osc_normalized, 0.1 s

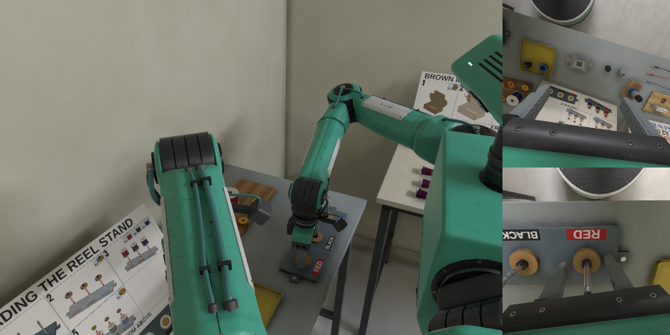R 413 -128 836, 0 1 -100, -8 100 1, 58. L 465 286 1168, 0 0 -100, 0 100 0, 110. Base. Camera 228 643 1644, 33 -77 -55, -93 -37 -3

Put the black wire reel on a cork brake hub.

[0.020, -0.004, 0.128, 0.000, 0.000, 0.000, -0.22, 0.000, 0.000, 0.000, 0.000, 0.000, 0.000, -1.00, 0.000, 0.000, 0.000]
